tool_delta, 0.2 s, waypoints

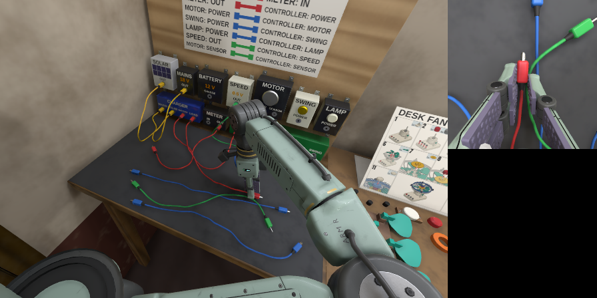R 123 490 355, 20 97 -12, -28 -6 -96, 12. Base. Camera 523, 5 68 73, 100 -8 0

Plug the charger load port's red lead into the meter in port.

R488502466504502485488 B500500500
